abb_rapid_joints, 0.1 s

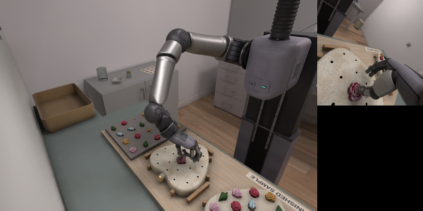R joints 111 18 32 79 1 -58 -118, 464 -21 80, -5 9 -99, -51 85 10, 33, tips 13 16 104, 20 62 106, 5 62 105, -9 34 55. Torso joints 836. Base. Camera 808 310 569, -49 -71 -51, -81 59 -5
MoveAbsJ [110.8,17.8,32.5,78.9,1.0,-58.4,-117.9], vmax, fine, tool0;
g_MoveTo 33.1;
Set_thumb [12.5,16.4,104.0];
Set_index [19.8,61.8,105.6];
Set_middle [5.3,62.5,105.3];
Set_ring [-8.6,33.9,55.5];
Set_torso [835.5];
Set_base [0.0,0.0,0.0];

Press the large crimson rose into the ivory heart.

MoveAbsJ [115.9,16.0,29.8,83.6,-0.6,-55.5,-116.2], vmax, fine, tool0;
g_MoveTo 17.7;
Set_thumb [13.6,29.4,102.0];
Set_index [18.8,54.8,103.6];
Set_middle [5.3,55.4,103.3];
Set_ring [-8.6,33.9,53.5];
Set_torso [834.5];
Set_base [-0.2,0.1,0.0];
